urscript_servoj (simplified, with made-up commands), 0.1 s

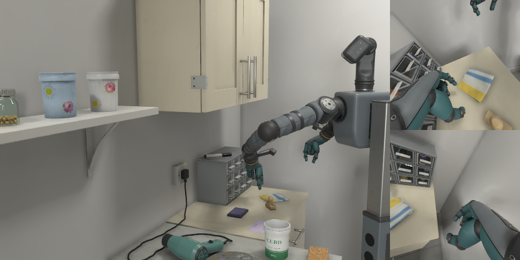R joints 59 28 -82 124 28 -85 84, 380 26 173, -3 17 -98, 99 17 0, 20, tips 15 23 124, 15 71 126, 6 43 75, -10 40 66, -21 39 60. L joints -37 74 8 104 102 -35 -39, 335 325 87, -6 -14 -99, -86 51 -2, 36, tips 16 -14 124, 21 -88 126, 6 -44 75, -10 -40 66, -21 -39 59. Torso joints 817. Camera -1285 1165 621, 94 -30 -15, -31 -95 -1
right: servoj([1.0234, 0.4947, -1.4245, 2.1728, 0.4825, -1.4768, 1.4724])
right: rq_move(203)
right: set_thumb([0.015, 0.023, 0.124])
right: set_index([0.015, 0.071, 0.126])
right: set_middle([0.006, 0.043, 0.075])
right: set_ring([-0.010, 0.040, 0.066])
right: set_little([-0.021, 0.039, 0.060])
left: servoj([-0.6433, 1.2979, 0.1459, 1.8083, 1.7882, -0.6053, -0.6763])
left: rq_move(158)
left: set_thumb([0.016, -0.014, 0.124])
left: set_index([0.021, -0.088, 0.126])
left: set_middle([0.006, -0.044, 0.075])
left: set_ring([-0.010, -0.040, 0.066])
left: set_little([-0.021, -0.039, 0.059])
set_torso([0.817])

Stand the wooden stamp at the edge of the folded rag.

right: servoj([1.0234, 0.4947, -1.4249, 2.1734, 0.4814, -1.4772, 1.4728])
right: set_index([0.015, 0.071, 0.125])
right: set_middle([0.006, 0.044, 0.075])
right: set_little([-0.021, 0.039, 0.059])
left: servoj([-0.8213, 1.1949, 0.3269, 1.8146, 1.8324, -0.6281, -0.6638])
left: rq_move(157)
left: set_index([0.020, -0.088, 0.126])
left: set_middle([0.006, -0.044, 0.074])
left: set_ring([-0.010, -0.041, 0.067])
left: set_little([-0.021, -0.038, 0.059])
